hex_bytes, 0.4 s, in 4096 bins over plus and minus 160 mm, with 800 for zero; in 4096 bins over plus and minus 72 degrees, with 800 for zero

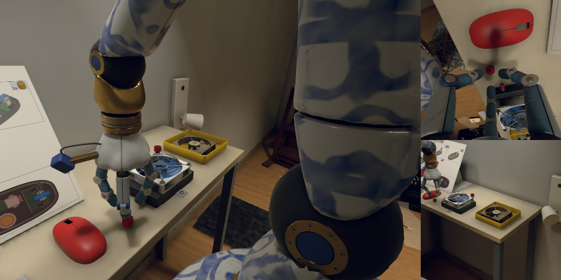R -127 287 339, 1 100 1, -27 -1 96, 33, tips 0 -24 146, 21 12 146, -21 13 147. Base. Camera 342, 4 38 92, 99 -11 0

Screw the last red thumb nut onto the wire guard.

8017FE875800800800C4D800800800800800800800800800800800800
